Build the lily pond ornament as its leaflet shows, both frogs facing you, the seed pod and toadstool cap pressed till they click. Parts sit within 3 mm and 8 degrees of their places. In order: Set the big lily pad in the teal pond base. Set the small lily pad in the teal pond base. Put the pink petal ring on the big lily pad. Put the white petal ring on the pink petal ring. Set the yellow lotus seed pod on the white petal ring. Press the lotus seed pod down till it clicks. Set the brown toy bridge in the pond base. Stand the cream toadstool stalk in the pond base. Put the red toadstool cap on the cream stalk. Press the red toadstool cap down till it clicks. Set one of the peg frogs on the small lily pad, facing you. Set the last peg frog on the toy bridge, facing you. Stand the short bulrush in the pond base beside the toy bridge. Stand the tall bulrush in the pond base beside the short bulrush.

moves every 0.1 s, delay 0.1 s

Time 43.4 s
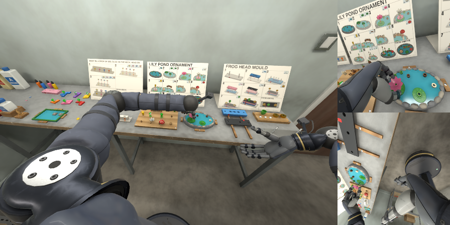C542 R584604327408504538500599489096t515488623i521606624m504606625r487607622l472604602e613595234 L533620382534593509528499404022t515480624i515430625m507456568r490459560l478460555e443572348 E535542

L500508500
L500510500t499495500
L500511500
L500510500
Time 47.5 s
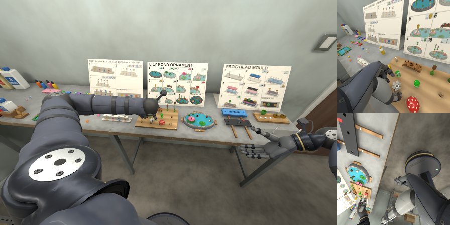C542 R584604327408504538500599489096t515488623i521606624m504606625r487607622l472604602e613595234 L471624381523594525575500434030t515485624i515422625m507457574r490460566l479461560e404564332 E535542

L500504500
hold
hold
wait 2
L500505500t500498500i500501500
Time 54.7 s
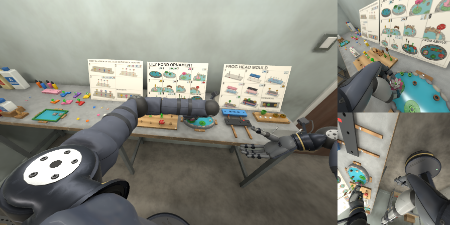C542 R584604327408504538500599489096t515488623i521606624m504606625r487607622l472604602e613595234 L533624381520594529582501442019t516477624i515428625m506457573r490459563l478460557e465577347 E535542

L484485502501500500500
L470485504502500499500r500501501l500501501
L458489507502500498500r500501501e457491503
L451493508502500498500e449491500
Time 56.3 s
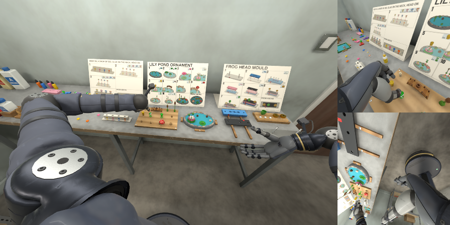C542 R584604327408504538500599489096t515488623i521606624m504606625r487607622l472604602e613595234 L458618393529587540581500441019t516477624i515428625m506457574r490459566l479461559e395559324 E535542

L489509502
L496508500
L500505500
hold
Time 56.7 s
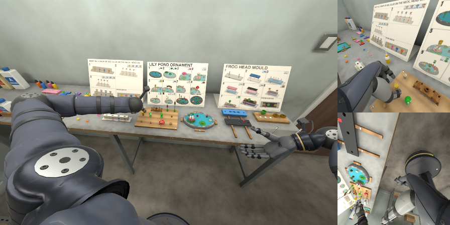C542 R584604327408504538500599489096t515488623i521606624m504606625r487607622l472604602e613595234 L455622394529586541581500441019t516477624i515428625m506457574r490459566l479461559e394559323 E535542

hold
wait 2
L500504500500498500500t499498500i500502500
L500509500500496500500t500494499i501506499m500499498r500500498l500500499
L501511500500495500500t500499500i500501500m500499500r500501500l500501500
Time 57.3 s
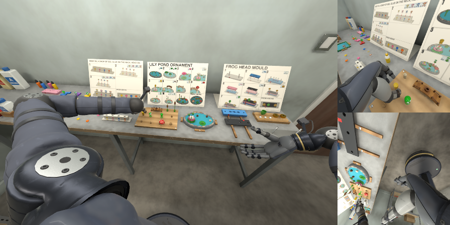C542 R584604327408504538500599489096t515488623i521606624m504606625r487607622l472604602e613595234 L455623394529586541582500443018t515476624i515429625m506457574r490459566l479461559e394559323 E535542

L501510499500496500500t500495499i500505499m500500499r500500499l500500499
L500506499t499501500i499500500m500500502r500500501l500500501
L500502500500499500500t500498500i500503500m500500501l500499500
Lt500502501i500498501l500500501
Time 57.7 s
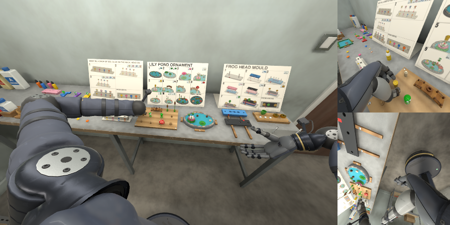C542 R584604327408504538500599489096t515488623i521606624m504606625r487607622l472604602e613595234 L455627394527587543585500447013t515473624i515433625m506457574r490460566l479461559e396561325 E535542

Lt500497500i500503500m500500499r500500499l500500499
L500499500t500501500i500499500m500500501r499500500l500500501
Lt500501500m500500501
Lr500500501l500500501
L500499500
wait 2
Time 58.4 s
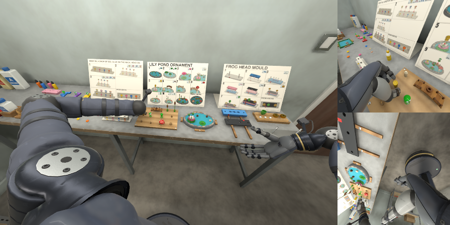C542 R584604327408504538500599489096t515488623i521606624m504606625r487607622l472604602e613595234 L455626394526587543585500447015t515474624i516432625m506457575r490460566l478461560e396561325 E535542

hold
Lt500495500i500504500
hold
Li500505500
Lt500496500i500505500
Li500505500
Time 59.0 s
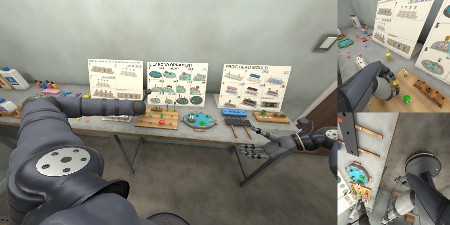C542 R584604327408504538500599489096t515488623i521606624m504606625r487607622l472604602e613595234 L455626394526587543585500447007t515469624i516436625m506457575r490460566l478461560e396561325 E535542

Lt500496500i500505500
Lt500500499i500501500
Lt501496498i501505498m500500499r500500499l501500499
Lt501492498i502509497m500500497r500500497l501500497
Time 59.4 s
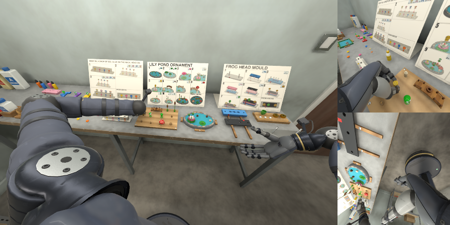C542 R584604327408504538500599489096t515488623i521606624m504606625r487607622l472604602e613595234 L455626394526587543585500447005t515468624i515439626m506457575r490460566l478461560e396561325 E535542

Li501508497
L501495499m500500497r500500497l501500497
L502487499500501500500m500500497r500500497l501500497
L508480499500505500500m500500497r500500497
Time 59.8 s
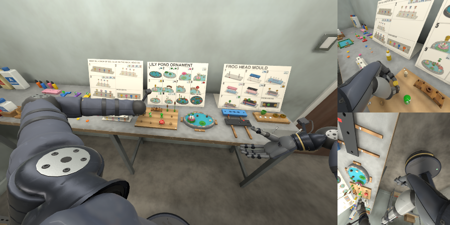C542 R584604327408504538500599489096t515488623i521606624m504606625r487607622l472604602e613595234 L456625394527587543585500447003t515467624i516441625m507456571r490460563l479461557e396561325 E535542

L518477497500511500500m500500497r500500497l500500498
L529479496500515500500m500500497r500500497l500500498
L537484495500517500500
L542490494500519500500m500500497r500499498l500499498e508501509
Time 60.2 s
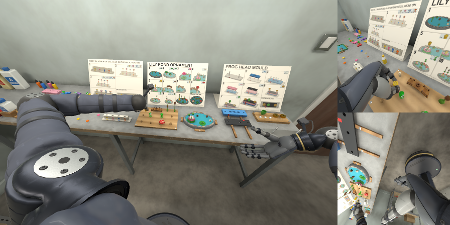C542 R584604327408504538500599489096t515488623i521606624m504606625r487607622l472604602e613595234 L463617393532586539577500436004t515467624i516441625m507456568r490460559l479461554e396560325 E535542

L543493494500519500500e511500511
L543495494500519500500t500492497m500500497r499499498e514503512
L543497493500519500500
L543498494500519500500m500499498r499499499l500499499
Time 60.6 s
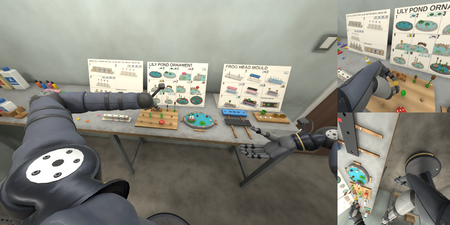C542 R584604327408504538500599489096t515488623i521606624m504606625r487607622l472604602e613595234 L484613389542587526553500415003t515467624i516440625m507456564r490459557l479460552e402562331 E535542

L543499494500518499500
L544499494500518499500
L544499494500519500500t501492498i501507498r500498499
L544500494500519500500
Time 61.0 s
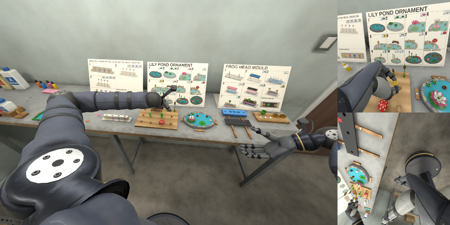C542 R584604327408504538500599489096t515488623i521606624m504606625r487607622l472604602e613595234 L503613386548587514527500404004t515467624i516440625m507455563r490458556l478459551e410565337 E535542

L543501494500519499500
L542501494500518499500
L541502494500517500500e524502512
L536504495500513500500
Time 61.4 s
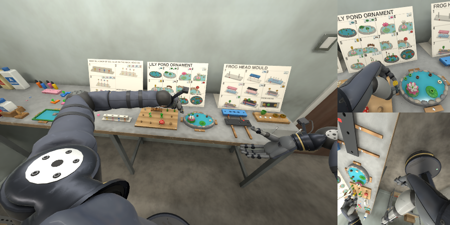C542 R584604327408504538500599489096t515488623i521606624m504606625r487607622l472604602e613595234 L522613383550587500500500400004t515466624i516440625m507455563r490457556l478459551e420567342 E535542

L528507496500508500500
L517509497
L507509499
L501506500501500499500
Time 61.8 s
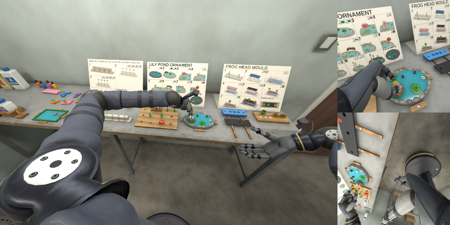C542 R584605327408504538500599489096t515488623i521606624m504606625r487607622l472604602e613595234 L533616382549587494489500401004t515466624i516440625m507455563r490457556l478459551e427569344 E535542

L500503500
hold
L500500499
hold
